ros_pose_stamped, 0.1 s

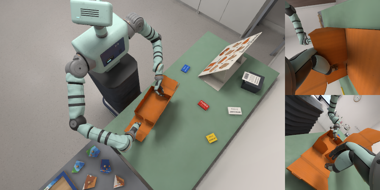R 477 -216 105, -9 18 -98, -17 97 19, 22, tips 13 22 104, 18 56 105, 3 57 105. L 432 105 40, 81 -2 -59, -4 100 -8, 0, tips 11 -33 103, 17 -42 105, 2 -42 105. Base. Camera 704 -329 1143, -31 27 -91, 72 69 -4
right_pose: {position: {x: 0.4773, y: -0.2158, z: 0.1051}, orientation: {x: 0.088, y: -0.991, z: -0.092, w: 0.035}}
right_gripper: {position: 0.0217}
right_thumb: {thumb_x: 0.0130, thumb_y: 0.0221, thumb_z: 0.1041}
right_index: {index_x: 0.0180, index_y: 0.0561, index_z: 0.1049}
right_middle: {middle_x: 0.0033, middle_y: 0.0567, middle_z: 0.1050}
left_pose: {position: {x: 0.4322, y: 0.1054, z: 0.0401}, orientation: {x: -0.037, y: 0.890, z: -0.029, w: 0.454}}
left_gripper: {position: 0.0000}
left_thumb: {thumb_x: 0.0111, thumb_y: -0.0327, thumb_z: 0.1034}
left_index: {index_x: 0.0173, index_y: -0.0421, index_z: 0.1053}
left_middle: {middle_x: 0.0019, middle_y: -0.0416, middle_z: 0.1052}
base: {forward: 0.0000, left: 0.0000, turn_left: 0.000}

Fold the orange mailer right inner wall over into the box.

right_pose: {position: {x: 0.4947, y: -0.2623, z: 0.0992}, orientation: {x: 0.093, y: -0.990, z: -0.099, w: 0.021}}
right_gripper: {position: 0.0216}
right_thumb: {thumb_x: 0.0132, thumb_y: 0.0227, thumb_z: 0.1041}
right_index: {index_x: 0.0181, index_y: 0.0562, index_z: 0.1049}
right_middle: {middle_x: 0.0033, middle_y: 0.0565, middle_z: 0.1054}
left_pose: {position: {x: 0.4334, y: 0.1060, z: 0.0335}, orientation: {x: -0.035, y: 0.888, z: -0.027, w: 0.457}}
left_thumb: {thumb_x: 0.0173, thumb_y: -0.0592, thumb_z: 0.0899}
left_index: {index_x: 0.0156, index_y: -0.0200, index_z: 0.0924}
left_middle: {middle_x: 0.0045, middle_y: -0.0314, middle_z: 0.0993}
base: {forward: 0.0000, left: 0.0001, turn_left: 0.000}
